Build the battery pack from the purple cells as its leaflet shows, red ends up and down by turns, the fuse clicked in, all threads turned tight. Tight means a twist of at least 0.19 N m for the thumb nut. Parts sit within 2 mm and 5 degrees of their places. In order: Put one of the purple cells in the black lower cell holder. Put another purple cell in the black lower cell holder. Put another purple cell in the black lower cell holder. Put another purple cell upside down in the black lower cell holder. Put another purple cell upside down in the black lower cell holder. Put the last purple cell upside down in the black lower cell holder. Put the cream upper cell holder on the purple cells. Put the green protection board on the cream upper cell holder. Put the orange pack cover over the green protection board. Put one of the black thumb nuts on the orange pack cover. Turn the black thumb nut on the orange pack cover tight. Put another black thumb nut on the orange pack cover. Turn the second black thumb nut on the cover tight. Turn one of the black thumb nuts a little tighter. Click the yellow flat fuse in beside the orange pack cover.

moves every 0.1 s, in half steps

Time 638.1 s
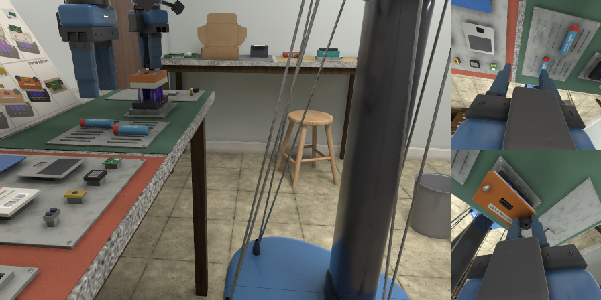C520 R454524469500600501431500572024e528465496 L448526391500600500509500600058e528466395

R498500500500616500500
R498500500502618502500
R500500500502618502500
R500498500500616500500
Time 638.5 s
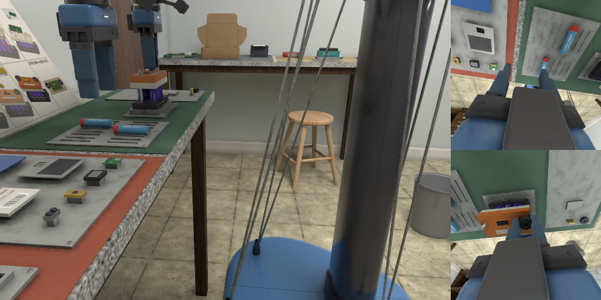C520 R453524469500600501513499599024e528465496 L448526391500600500509500600058e528466395

R500498500500618500500
R500500500500618500500
R500500500500618502500
R500498500500618502500
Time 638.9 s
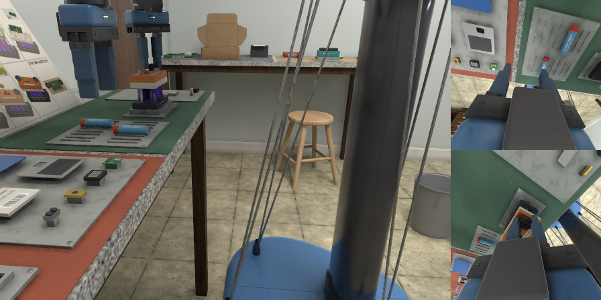C520 R453524468501600500579499561024e528464496 L448526391500600500509500600058e528466395

R500498500500618500500
R500500500500616500500
R500500500502616500500
R500498500502618500510
